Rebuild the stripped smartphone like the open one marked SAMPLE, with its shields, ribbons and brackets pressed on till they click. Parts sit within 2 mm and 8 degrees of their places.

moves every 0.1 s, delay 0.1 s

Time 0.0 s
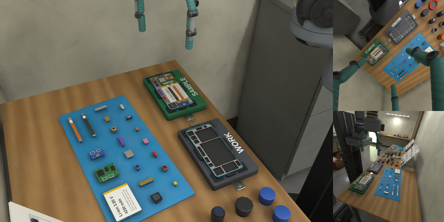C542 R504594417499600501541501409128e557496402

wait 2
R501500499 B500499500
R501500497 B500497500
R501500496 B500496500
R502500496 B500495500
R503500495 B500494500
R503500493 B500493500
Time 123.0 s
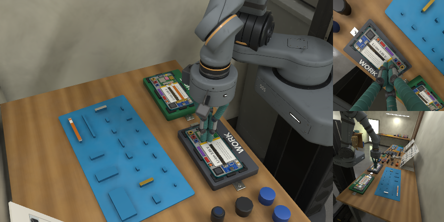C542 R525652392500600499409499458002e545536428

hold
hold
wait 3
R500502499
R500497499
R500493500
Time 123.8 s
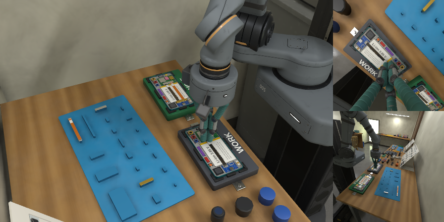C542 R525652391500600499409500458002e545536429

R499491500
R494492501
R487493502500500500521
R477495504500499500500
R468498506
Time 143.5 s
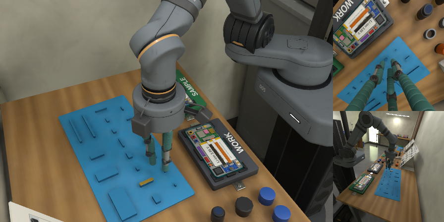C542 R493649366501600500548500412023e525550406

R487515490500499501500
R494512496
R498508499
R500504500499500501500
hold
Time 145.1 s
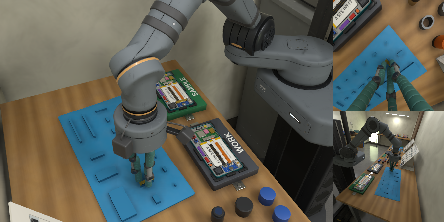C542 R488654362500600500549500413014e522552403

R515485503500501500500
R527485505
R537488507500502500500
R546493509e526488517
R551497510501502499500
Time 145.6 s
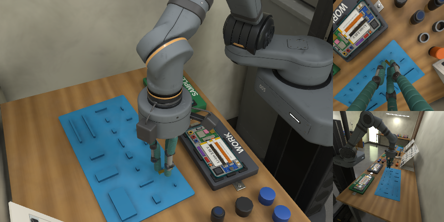C542 R504647365499600499547500412014e533545410

R556499511501503498500
R556501510500503498500
R551504509500503499500
R543507508
R529509505501501498500
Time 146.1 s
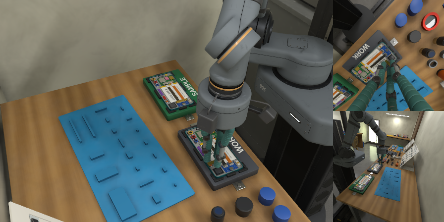C542 R532648371499600499543500410014e546540417

R516508503501501498500
R506505501
hold
hold
hold
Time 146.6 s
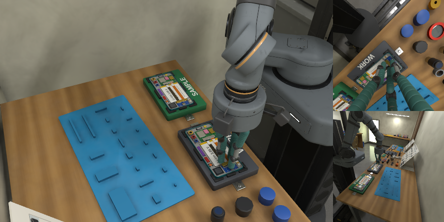C542 R536651372500600500542500409014e547540417

R500502500
R500503500
R500503500
hold
R500500500
hold
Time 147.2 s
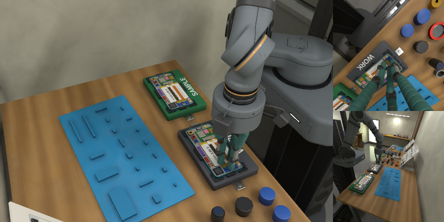C542 R536652372501600500542500409014e547540416

hold
hold
R500500500499500500510
R500500500499500500504
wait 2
R500499500
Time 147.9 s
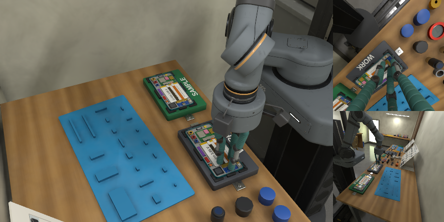C542 R536652372501600499542499409019e547540417

R500496500
R501496499
R502499497500500501500
hold
R501500498
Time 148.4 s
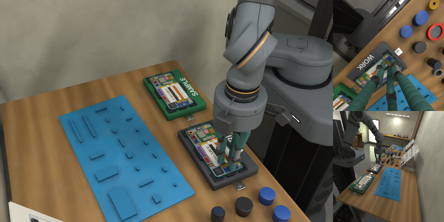C542 R536651371500600499542500409019e547540417

hold
R500500500500500500481
hold
hold
hold
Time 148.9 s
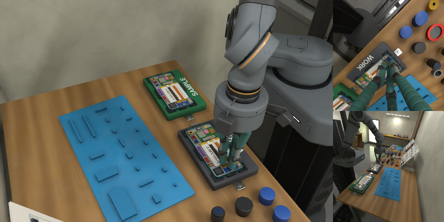C542 R537651371500600499542500409004e547540416

hold
hold
R500501500
R500503500
R500504500
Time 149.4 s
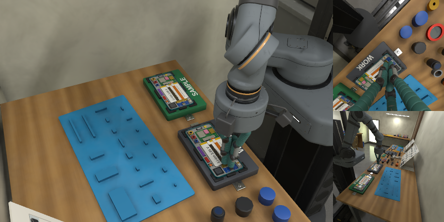C542 R537651371500600499542500409002e547540416

R500505500
R500505500
R500506500
R500506500
hold
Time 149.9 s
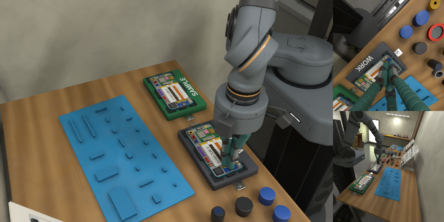C542 R537652371499600499542499409002e547540416

hold
hold
hold
hold
hold
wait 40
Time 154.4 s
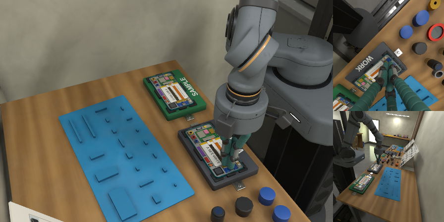C542 R537652371499600499542499409002e547540416

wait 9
R500502500
R500497500
R500492500
R499488500500500500540
R493485497500500500540
R485482494501500500540
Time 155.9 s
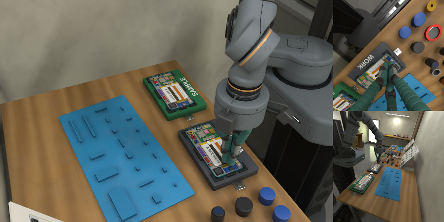C542 R536647370500600499542499409009e547539418

R478477491501500500540
R474471488500500500540
R473469488500500500540
R473470488500500500536
R475473489
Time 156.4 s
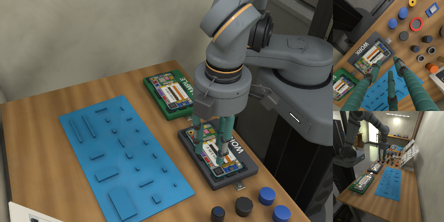C542 R522632365500600499542499409052e543538417

R478475491
R483481493
R488487494
R493493496
R496496498
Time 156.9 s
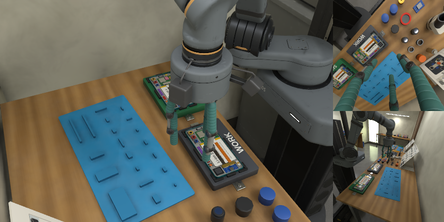C542 R514622361500600500542500409070e540539413

hold
hold
hold
hold
hold
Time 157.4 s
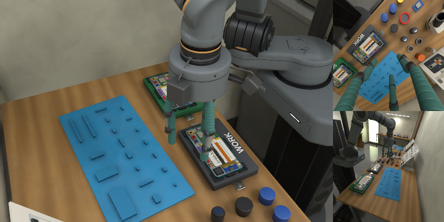C542 R514622361500600500542500409070e540539413

hold
hold
hold
hold
hold
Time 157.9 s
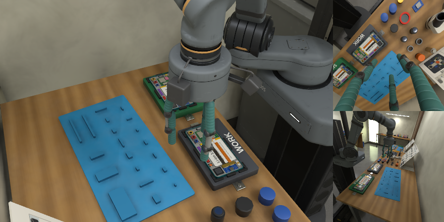C542 R514622361500600500542500409070e540539413

done
